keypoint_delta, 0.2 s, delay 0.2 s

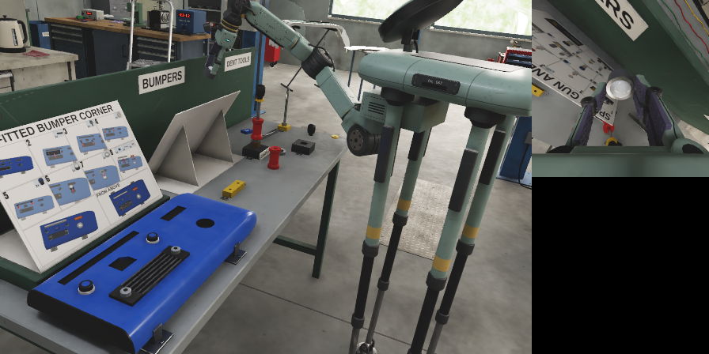R -168 275 1566, -34 93 14, -26 -23 94, 44. Base. Camera 626, 4 41 91, 100 -9 0

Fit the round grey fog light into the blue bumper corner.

R500500500498497508503501493 B491491527
